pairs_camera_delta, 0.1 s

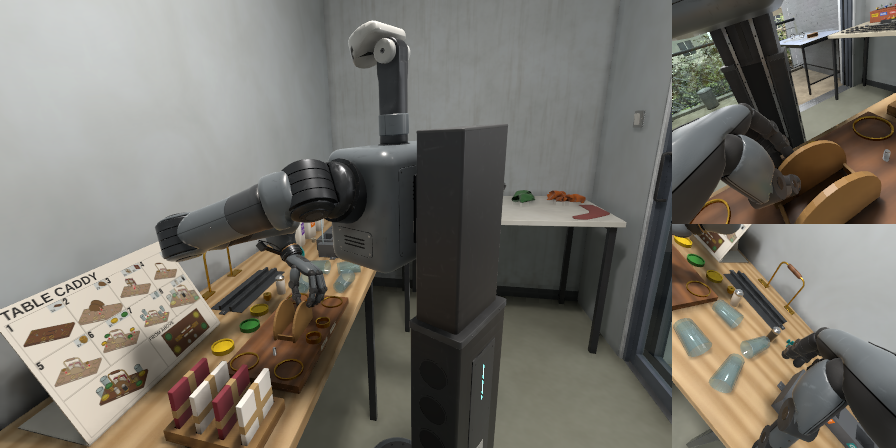R 127 -55 1312, 7 96 27, -100 6 4, 96, tips 17 -12 122, 29 106 124, 6 107 125, -18 107 121. L -86 214 934, 0 99 -15, -88 8 48, 21, tips 17 -28 123, 25 -66 125, 6 -66 125, -14 -65 121. Base. Camera 545, -6 -96 -27

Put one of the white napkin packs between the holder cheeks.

R: position x=+0 y=+0 z=+0 thumb thumb_x=+0 thumb_y=+0 thumb_z=+0 index index_x=+0 index_y=+0 index_z=+0 middle middle_x=+0 middle_y=+0 middle_z=+0 ring ring_x=+0 ring_y=+0 ring_z=+0 | L: position x=-1 y=-23 z=+3 grip=+1 thumb thumb_x=+0 thumb_y=+1 thumb_z=+0 index index_x=+0 index_y=+0 index_z=+0 middle middle_x=+0 middle_y=-1 middle_z=+0 ring ring_x=+0 ring_y=+0 ring_z=+0 | base forward=+0 left=+0 turn_left=+0.0
